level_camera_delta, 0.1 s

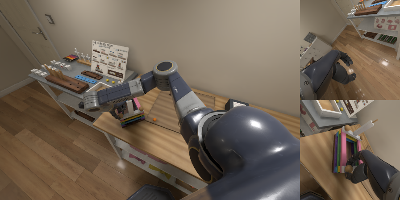R -175 534 389, 21 97 -11, 15 8 99, 21, tips 14 29 124, 25 63 126, 6 67 126, -10 42 56, -22 42 51. L -537 403 -22, 0 100 0, 70 0 -72, 32, tips 15 -23 124, 23 -70 125, 7 -70 125, -10 -40 66, -22 -39 59. Base. Head -34 46. Camera 654, 0 72 69, 100 0 0

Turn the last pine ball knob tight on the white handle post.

R500500498499499500486t499500500i500501500m500501500r500499500l500500500 L500500500500500500501t500500500m500500500r500500500l501500499 B500500500
